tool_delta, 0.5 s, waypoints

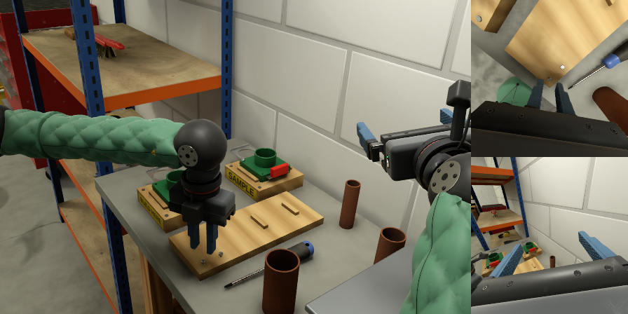R 250 252 571, 1 7 100, 98 -19 0, 110. L -52 531 632, 0 100 0, 91 0 -41, 24. Base. Camera 599, 1 48 88, 100 -2 0

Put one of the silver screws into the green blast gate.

R500500500500500500500 L498502512500500475500 B500500500
